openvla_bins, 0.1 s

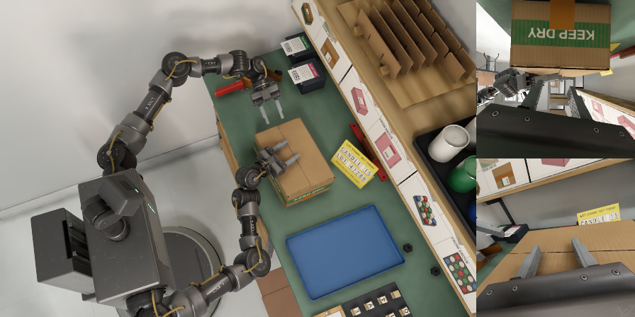R 199 -32 1527, 78 -48 40, 61 72 -33, 60. L 139 -153 1549, 37 93 3, 93 -37 -6, 48. Base. Camera 1535, -3 -40 -91

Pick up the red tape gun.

128 128 128 128 128 128 140 120 118 136 148 137 134 112 128 128 128
